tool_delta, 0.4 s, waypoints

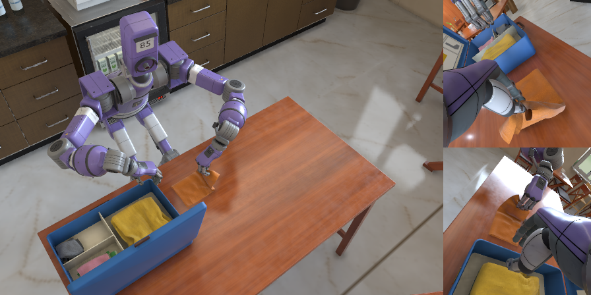R -247 1298 910, 0 100 0, 89 0 45, 34, tips 15 22 124, 21 71 125, 4 71 125, -13 72 121. L -28 1387 1035, -1 100 -1, 80 1 60, 0, tips 15 -37 125, 22 -51 126, 4 -49 126, -13 -47 122. Base. Camera 1486, 3 77 64, 100 -3 0

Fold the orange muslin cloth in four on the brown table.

R500500500t500500500i500500501m500500500r500500500 L500467511500500499500t502483494i499508497m500506497r500500500 B500500500
